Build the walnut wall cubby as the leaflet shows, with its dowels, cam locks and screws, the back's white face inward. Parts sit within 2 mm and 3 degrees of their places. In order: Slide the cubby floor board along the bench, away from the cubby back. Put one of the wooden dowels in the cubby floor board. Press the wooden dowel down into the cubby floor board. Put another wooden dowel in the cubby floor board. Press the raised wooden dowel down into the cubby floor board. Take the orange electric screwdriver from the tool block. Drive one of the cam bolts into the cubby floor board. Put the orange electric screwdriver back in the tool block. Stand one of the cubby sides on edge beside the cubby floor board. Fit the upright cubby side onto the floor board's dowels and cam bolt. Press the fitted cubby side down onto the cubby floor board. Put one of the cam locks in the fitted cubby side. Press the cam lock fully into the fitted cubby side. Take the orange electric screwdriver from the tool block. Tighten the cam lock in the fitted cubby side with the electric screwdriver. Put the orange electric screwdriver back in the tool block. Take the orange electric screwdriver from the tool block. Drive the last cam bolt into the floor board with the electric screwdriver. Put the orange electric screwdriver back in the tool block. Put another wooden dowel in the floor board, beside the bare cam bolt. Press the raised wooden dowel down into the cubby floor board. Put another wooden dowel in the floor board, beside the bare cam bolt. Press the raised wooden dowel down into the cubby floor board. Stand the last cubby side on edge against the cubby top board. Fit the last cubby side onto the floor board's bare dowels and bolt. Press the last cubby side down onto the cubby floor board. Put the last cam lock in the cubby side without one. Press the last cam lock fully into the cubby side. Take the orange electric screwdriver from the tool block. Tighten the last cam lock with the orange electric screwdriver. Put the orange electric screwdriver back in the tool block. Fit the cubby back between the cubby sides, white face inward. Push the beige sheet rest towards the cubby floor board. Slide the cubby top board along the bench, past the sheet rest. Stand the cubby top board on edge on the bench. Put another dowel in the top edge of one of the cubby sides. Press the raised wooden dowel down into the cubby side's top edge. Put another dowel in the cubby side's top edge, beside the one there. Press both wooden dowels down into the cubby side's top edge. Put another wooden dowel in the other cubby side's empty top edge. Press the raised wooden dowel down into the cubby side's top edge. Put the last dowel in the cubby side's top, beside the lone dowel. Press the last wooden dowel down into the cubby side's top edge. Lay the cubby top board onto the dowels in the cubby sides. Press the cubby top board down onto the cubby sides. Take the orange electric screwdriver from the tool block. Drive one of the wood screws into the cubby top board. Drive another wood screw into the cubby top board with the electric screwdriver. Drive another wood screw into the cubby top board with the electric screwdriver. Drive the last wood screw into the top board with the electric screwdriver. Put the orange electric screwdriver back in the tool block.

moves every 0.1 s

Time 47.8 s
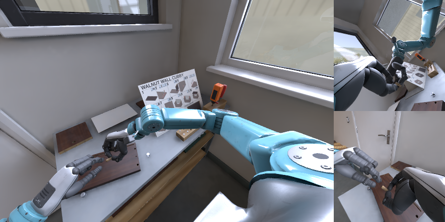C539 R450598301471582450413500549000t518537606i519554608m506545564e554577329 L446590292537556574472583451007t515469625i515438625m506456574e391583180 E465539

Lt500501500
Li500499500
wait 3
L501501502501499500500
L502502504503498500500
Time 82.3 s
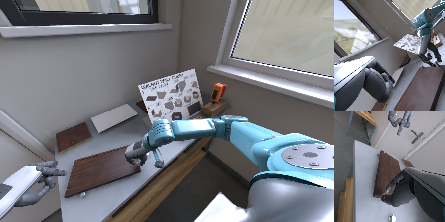C539 R468620308496600497400496508007t515531625i516563625m506543572e565582325 L420590285510582556486557419000t521456580i517452625m506457574e381555174 E465539

Rm500500502
Ri499499500m500500502
R500497500
R500490500
R503488500
R509492500
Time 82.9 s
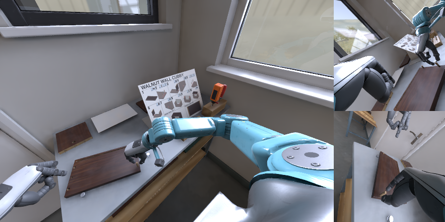C539 R469617308496600498400496508007t515531625i515563626m507543574e565581326 L420590285510582556486557419000t521456580i517452625m506457574e381555174 E465539

R509496500
R505498499
hold
R500501500
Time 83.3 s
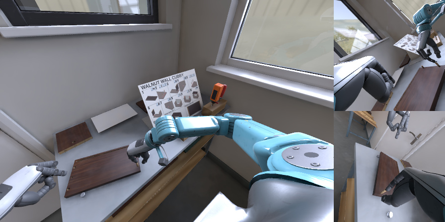C539 R471616308495600497400496508007t515531625i515563626m507543574e567580326 L420591285510582556486557419000t521456580i517452625m506457574e381555174 E465539

hold
hold
hold
R500502500
R501505499
